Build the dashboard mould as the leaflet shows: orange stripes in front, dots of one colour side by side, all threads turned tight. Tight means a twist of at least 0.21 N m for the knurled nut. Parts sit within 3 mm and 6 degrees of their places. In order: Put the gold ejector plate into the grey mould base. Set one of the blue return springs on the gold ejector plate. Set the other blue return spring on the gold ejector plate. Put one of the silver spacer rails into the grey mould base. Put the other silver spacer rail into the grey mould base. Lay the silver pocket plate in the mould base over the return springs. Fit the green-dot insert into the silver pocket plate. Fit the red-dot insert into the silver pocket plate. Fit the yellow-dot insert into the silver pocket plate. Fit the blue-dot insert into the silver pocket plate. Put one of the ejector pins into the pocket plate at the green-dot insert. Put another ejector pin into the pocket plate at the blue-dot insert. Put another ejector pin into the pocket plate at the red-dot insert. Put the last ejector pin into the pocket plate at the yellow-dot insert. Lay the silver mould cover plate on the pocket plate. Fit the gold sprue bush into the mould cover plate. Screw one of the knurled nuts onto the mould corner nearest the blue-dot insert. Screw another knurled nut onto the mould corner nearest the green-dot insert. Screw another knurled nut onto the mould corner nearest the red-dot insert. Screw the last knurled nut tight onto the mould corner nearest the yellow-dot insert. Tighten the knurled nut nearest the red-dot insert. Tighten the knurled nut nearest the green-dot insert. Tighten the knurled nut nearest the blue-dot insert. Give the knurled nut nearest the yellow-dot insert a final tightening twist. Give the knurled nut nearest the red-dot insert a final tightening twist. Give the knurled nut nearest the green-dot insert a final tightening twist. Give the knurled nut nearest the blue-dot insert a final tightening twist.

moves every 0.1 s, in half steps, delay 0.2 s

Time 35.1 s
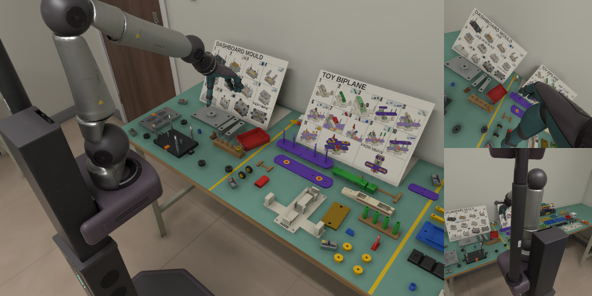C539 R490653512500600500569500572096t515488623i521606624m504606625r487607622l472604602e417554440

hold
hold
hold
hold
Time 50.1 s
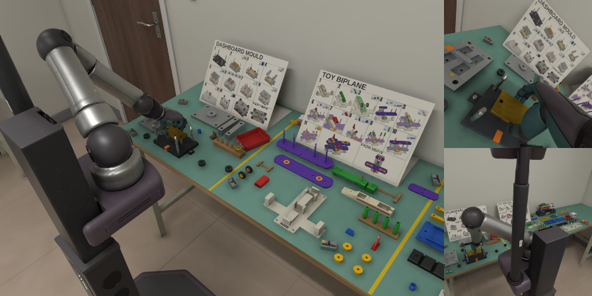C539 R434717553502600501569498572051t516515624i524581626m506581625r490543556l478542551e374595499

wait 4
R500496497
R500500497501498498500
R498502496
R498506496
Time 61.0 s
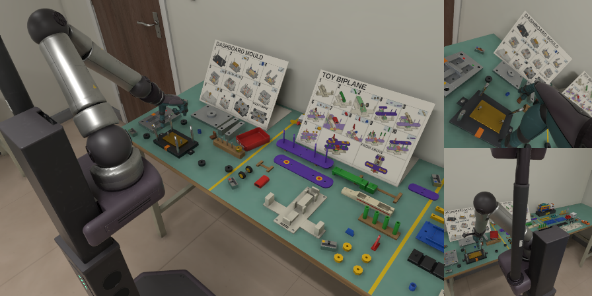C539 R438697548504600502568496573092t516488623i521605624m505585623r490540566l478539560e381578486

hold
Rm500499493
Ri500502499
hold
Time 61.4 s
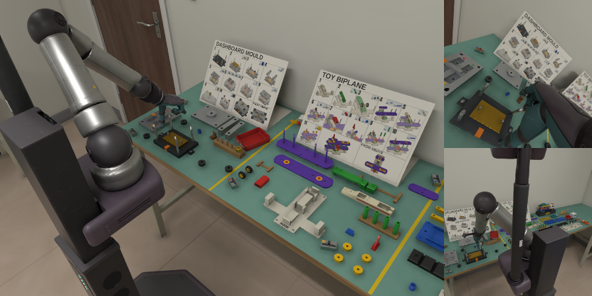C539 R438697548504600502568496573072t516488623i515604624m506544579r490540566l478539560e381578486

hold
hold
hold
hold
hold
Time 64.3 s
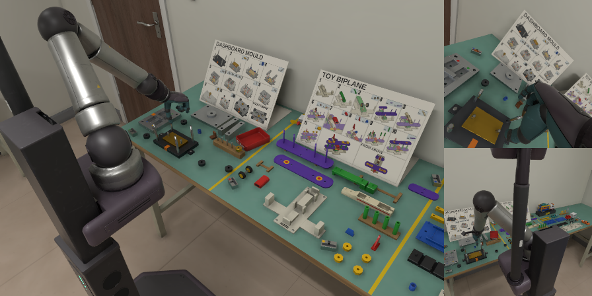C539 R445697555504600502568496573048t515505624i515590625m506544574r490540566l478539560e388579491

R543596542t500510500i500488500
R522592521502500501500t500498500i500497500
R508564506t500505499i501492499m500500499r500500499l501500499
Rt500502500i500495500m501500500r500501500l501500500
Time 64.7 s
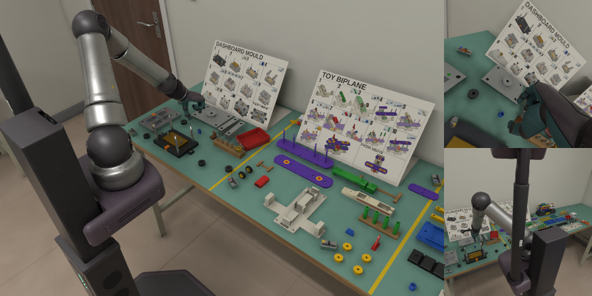C539 R457708568502600501568498573025t515521624i515576625m506544574r490540566l478539560e402588505

Rm500500501
Rt500502500i500498500m500500501
Rt500510498i501490498m500500499r500500499l500500499
Rt500502500i500498500m500500501r500499500l500501500
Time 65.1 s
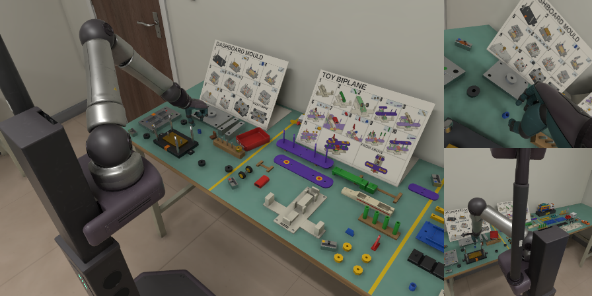C539 R458716570502600502568498573019t515523624i515570625m506544574r490541566l479539560e401595510

Rt501508498i501492498m500500499r500500499l500500499
Rt500497501i499504501m500500501r500500501l500500501
hold
hold
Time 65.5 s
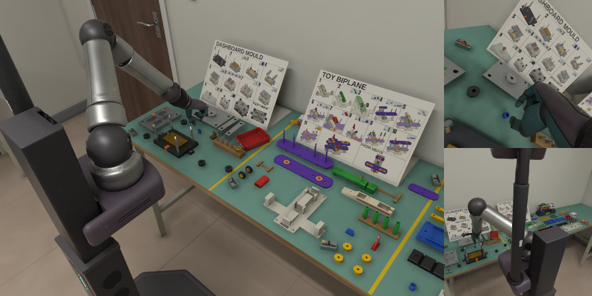C539 R458716570502600502568497573011t515529623i516565625m506543574r490540566l479539559e401595510

hold
hold
Rt500499500
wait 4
R500520497
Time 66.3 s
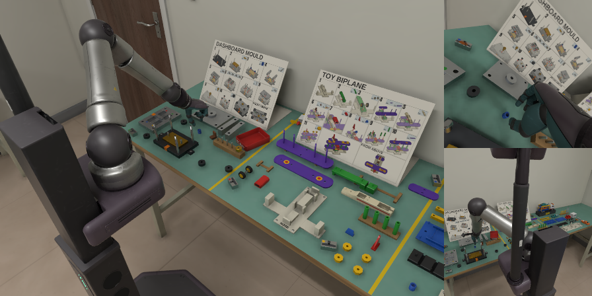C539 R458716570502600502568497573016t515525624i515568625m506544575r490540567l479539560e401595510

R501538496
R501552496
R500550497t500504500i500495500e481552526
R500542497
R500530497t500504500i500495500
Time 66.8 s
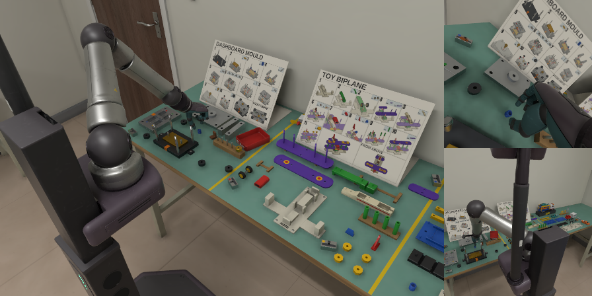C539 R458721569502600502568498573016t515525624i515568625m506544575r490540567l479539560e400599513

R500516497t500504500i501495500
Ri501495500
Rt500503500i501494500
Rt500504500i500495500
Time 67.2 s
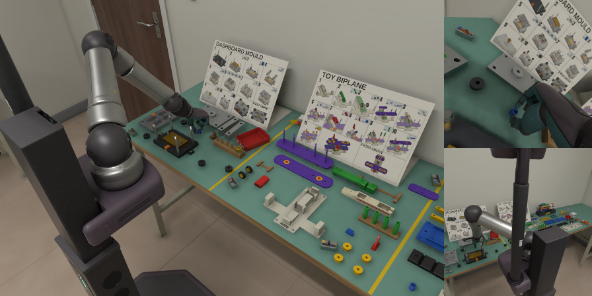C539 R458727569502600502568498573008t515530624i515562626m506544575r490540567l479539560e398605516

Rt500501500i500498499r500500499
Rt501506498i501494497m500500498r500500498l500500498
Rt501510497i502490496m500500497r500500497l501500497
Rt501511496m500500497r500500497
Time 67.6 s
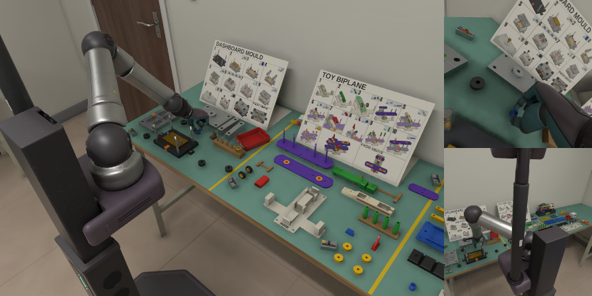C539 R458727569502600502568497573005t515532625i516559626m506544575r490540567l479539560e398606516

Rt501511497i502490497m500500497r500500497l501501497
Ri501490497m500500497r500500497
Rm500500497r500500497l500500498
Ri501489496m500500497r500500497l500500498
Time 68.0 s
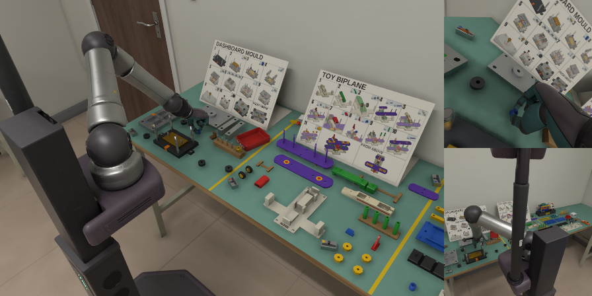C539 R458727569502600502568498573003t515533624i516558625m506544571r490540563l479539557e398606516

R500484497
R500458497m500500497r500501497l500501498
R498422496
R494388495m500500497l500501498
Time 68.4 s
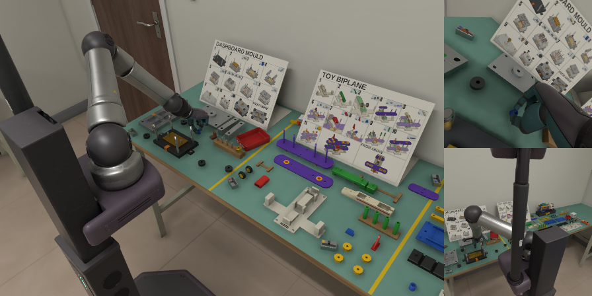C539 R458727569502600502568498573003t515533624i516558625m507544568r490540560l479540554e398605515

R479372492m500500497r499501498
R458368486
R430388477
R400420467i502490497m500501499r500502499l500501499
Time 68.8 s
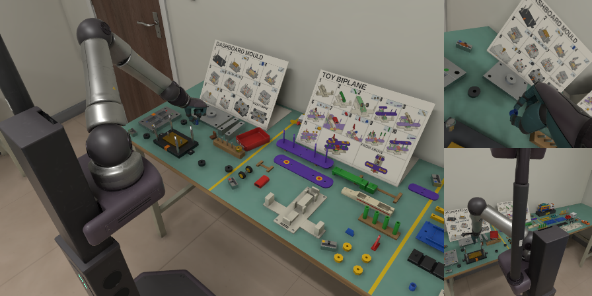C539 R457712569502600502568497573004t515533624i516557625m507544564r490541557l478541552e400591508

R379458462
R370492460
R389526465
R422562474
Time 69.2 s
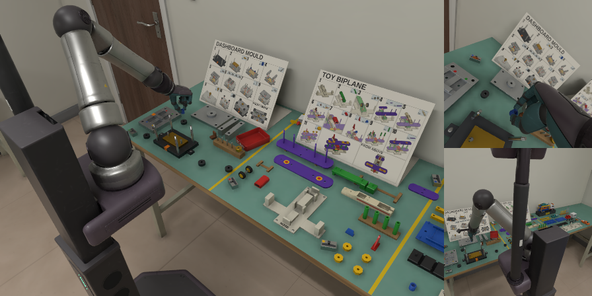C539 R442697565502600502568497573004t515533624i516558625m507545563r490543556l478542551e391579494

R458586483
R482594491
R494576495
R500546497
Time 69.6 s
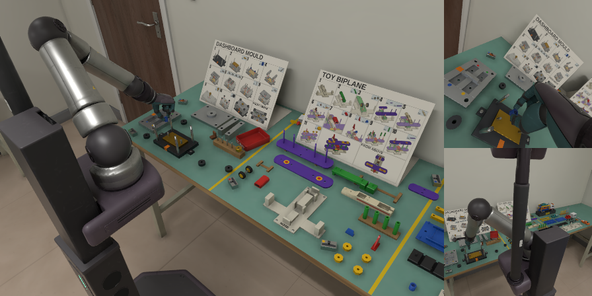C539 R427704560502600502568497573004t515533624i517558626m507545563r490543556l478542551e375586492

hold
hold
hold
hold
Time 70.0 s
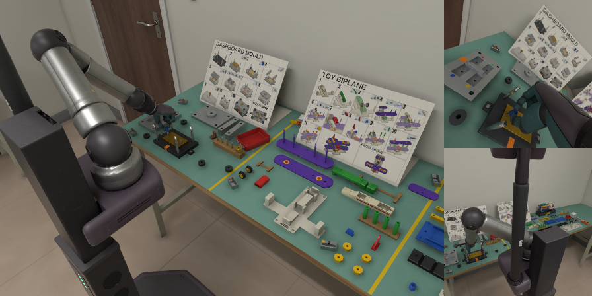C539 R426714560502600502568498573004t515533624i517558626m507545563r490543556l478542551e371595496

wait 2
R501500498
R502502501499500502500
R503506502
R503508502
R503512500
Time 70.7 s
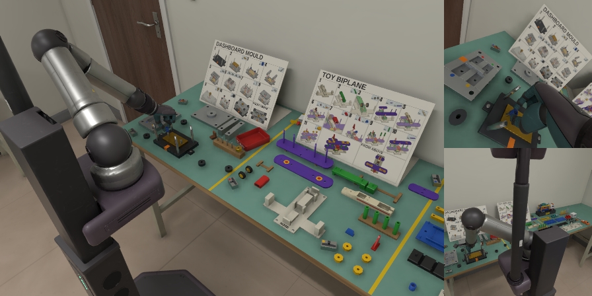C539 R426715560501600501568498573004t515533624i517558626m507545563r490543556l478542551e371595497

R502512497
R501514496
R500514497
R500514497
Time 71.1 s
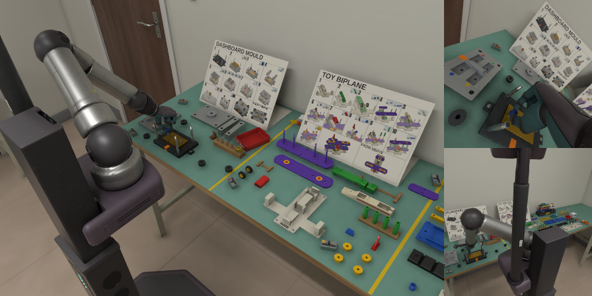C539 R427717560501600501568499573004t515533624i517558626m507545563r490543556l478542551e372596498

R501512498
R501512498
R501512498
hold
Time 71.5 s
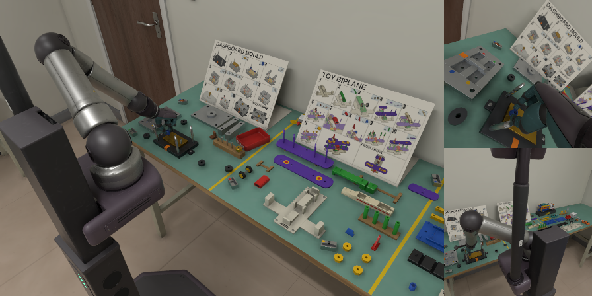C539 R427719560501600501568498573004t515533624i517558626m507545563r490543556l478542551e371598499

R500504497
hold
hold
hold
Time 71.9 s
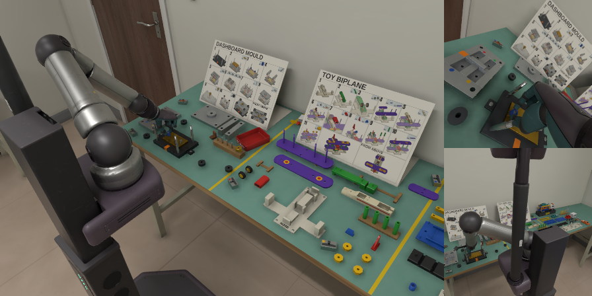C539 R427721560501600501568499573004t515533624i517558626m507545563r490543556l478542551e371600500

Rt501505498i500495498
R501500498t500499500i500499500
Rt500498500i500502500
R501494498t500496500i500504500
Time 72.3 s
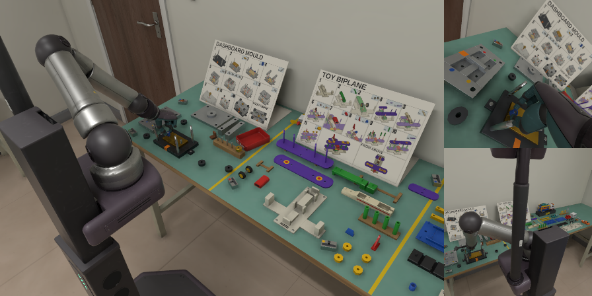C539 R427721560501600501568498573005t515532624i516558625m507545563r490543556l478542551e371600500

R500464497t500494500i499509500m500500502r500499502l500499501
R500426497t500495500m500497504r500496504l501497503
R501388496t500499500i499504500m500500505r500499505l500498504
R505372494m500498505r500499503l501499506
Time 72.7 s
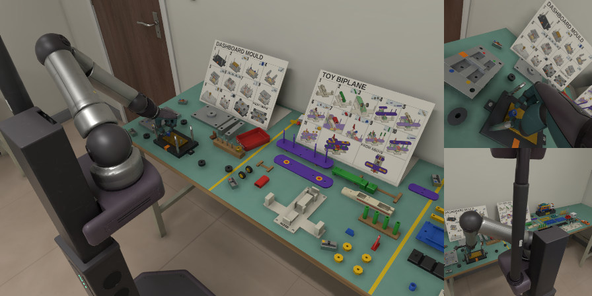C539 R427718561501600501568499573013t515527624i516565626m507545564r490542557l478541551e371599500

R520392480m499500507r500501505
R531426468l501499504
R530462470m500501504l500500502
Rr500500502
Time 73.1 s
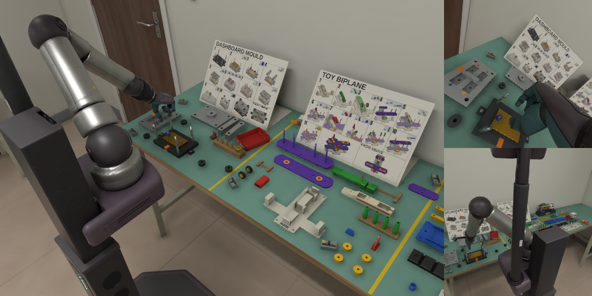C539 R428700559501600501568498573013t515527624i515567626m506543571r490541563l479540557e377583490

Rl500500501
Rr500499501
Rr500499501
hold
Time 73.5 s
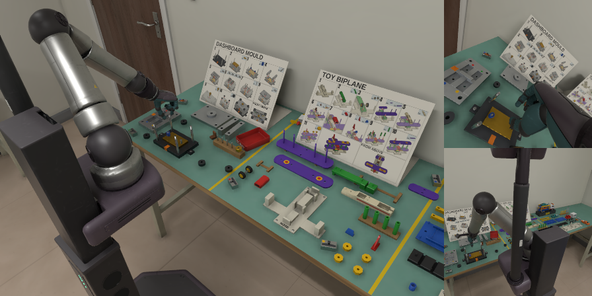C539 R431697556501600501568498573014t515527624i515567626m507544574r490540566l478539560e381578487

hold
B500496500
B498483500
B496467501
B495456501
B495455501
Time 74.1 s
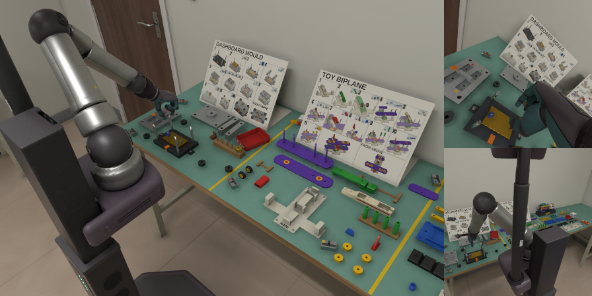C539 R432697555501600501568499573014t515527624i515567626m507544574r490540566l478539560e382578485

B496463500
B497479500
hold
hold
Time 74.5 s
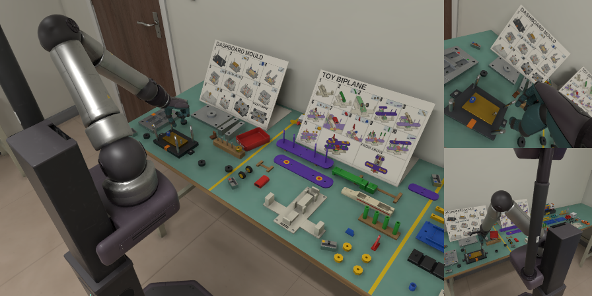C539 R445696540501600501568498573014t515527624i515567626m507544574r490540566l478539560e394578471

hold
hold
hold
hold
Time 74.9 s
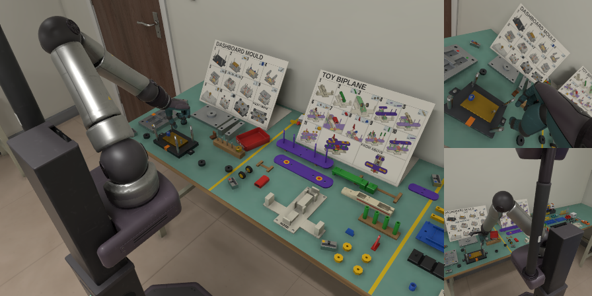C539 R444697540501600501568499573014t515527624i515567626m507544574r490540566l478539560e394578470

hold
hold
R529498472500504500500t500498501i500501500
R559498442500508500500
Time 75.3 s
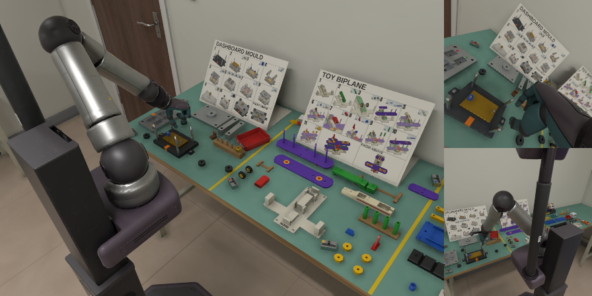C539 R445697540501600501568498573014t515527624i515567626m507544574r490540566l478539560e395578470

R593498410500512500500t500499500
R608498393500514500500
R615500386500518500500
R616500385500518500500
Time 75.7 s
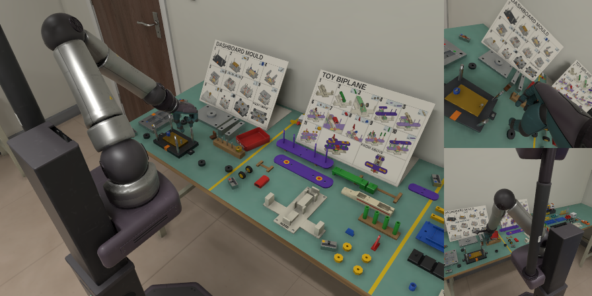C539 R455696530501600501571499570016t515525625i515568626m507544574r490540566l478539560e397576470

R618500383500520500500
R620500383500520500500e572490517
R620500383500522500500e580492517
R619500382500522500500e590494517
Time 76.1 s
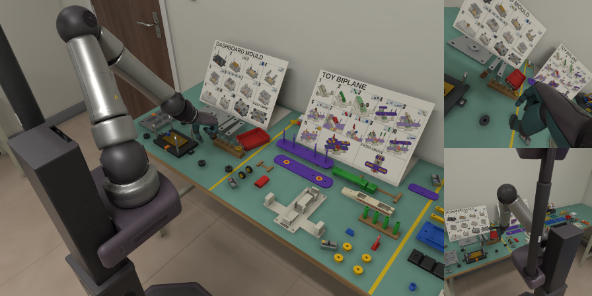C539 R474697511501600501578499562016t515525624i515568626m507544574r490540566l478539560e407573471

R618498383501522498500
R618498383501522498500
R616500385500524500500
R618500383500524500500e614504495
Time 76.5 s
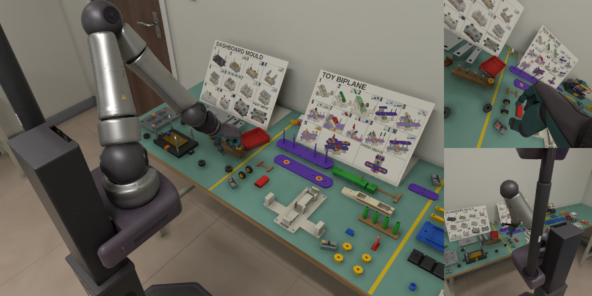C539 R495697492501600501586498552016t515525624i515568626m507544574r490540566l478539560e422572473

R619500382500524500500e614508491
R620500380498524499500e612512487
R619500382498524499500e611514478
R618498383501524498500e609516472
